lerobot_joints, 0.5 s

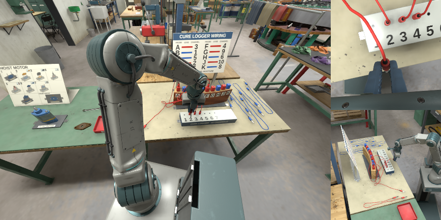R joints 65 21 -54 115 25 47 -54, -98 -423 169, -4 -13 -99, -98 -19 6, 12. Torso joints 529. Base. Head -77 47. Camera -59 73 680, 15 -66 -73, -97 -22 0
{"j1.pos": 65.0, "j2.pos": 20.7, "j3.pos": -54.5, "j4.pos": 115.3, "j5.pos": 25.0, "j6.pos": 47.1, "j7.pos": -53.9, "grip.pos": 11, "t1.pos": 529.0, "forward.pos": 0.0, "left.pos": 0.0, "turn_left.pos": 0.0, "pan.pos": -77.0, "tilt.pos": 47.0}

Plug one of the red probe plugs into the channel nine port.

{"j1.pos": 91.2, "j2.pos": 27.0, "j3.pos": -43.4, "j4.pos": 106.6, "j5.pos": 48.5, "j6.pos": 44.8, "j7.pos": -79.2, "grip.pos": 0, "t1.pos": 529.5, "forward.pos": 0.0, "left.pos": 0.0, "turn_left.pos": 0.0, "pan.pos": -77.0, "tilt.pos": 47.0}
